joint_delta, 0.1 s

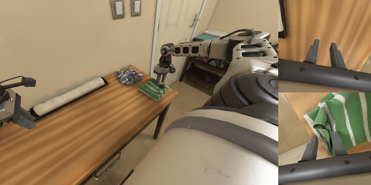R joints 95 83 -113 86 -84 72 -166, 376 -510 838, -1 6 -100, 21 98 6, 32. L joints 103 27 -109 86 -77 78 -38, 491 116 932, -1 0 -100, -100 7 1, 26. Torso joints 384. Base. Head -43 46. Camera 99 -55 1259, 51 -48 -72, -68 -73 0

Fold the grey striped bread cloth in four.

R497500503484494501493500 E501500
